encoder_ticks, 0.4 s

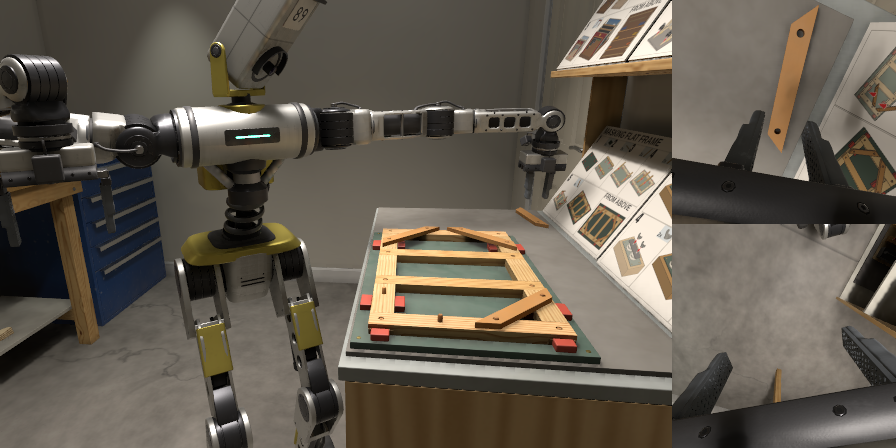R joints -12 100 31 124 -71 100 -140, 309 -348 1046, 0 0 -100, 0 100 0, 110. L joints 93 90 -91 36 81 -92 -81, 195 778 940, -12 5 -99, 45 89 0, 39. Torso joints 390. Base. Camera 1043 -270 1234, -86 42 -29, 45 89 -2
1909,3180,2406,3464,1236,3187,452,110,3104,3075,1008,2454,2974,999,1121,39,390,0,0,2048

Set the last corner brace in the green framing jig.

1909,3182,2406,3464,1237,3186,453,110,3079,3079,988,2466,3006,1030,1132,39,390,0,0,2048
